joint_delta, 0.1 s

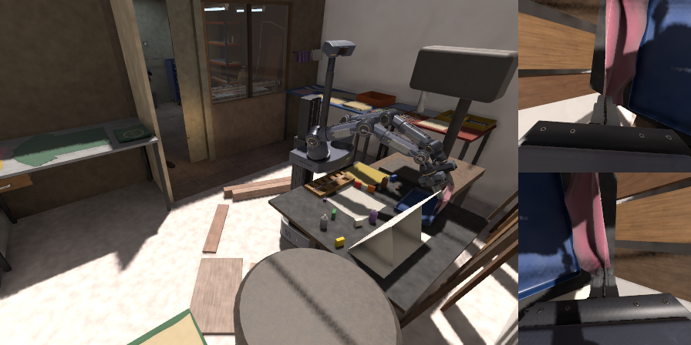R joints -15 69 -18 42 -12 35 -76, 805 -116 973, 63 1 -77, 77 1 63, 2. L joints -21 74 -23 36 -11 38 -69, 803 58 973, 63 1 -78, -78 0 -63, 2. Torso joints 544. Base. Camera 989 -1538 1759, -64 58 -51, 67 74 0

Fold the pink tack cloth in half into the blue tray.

R519547507415501514491499 L525549506406501519492498 B500500500
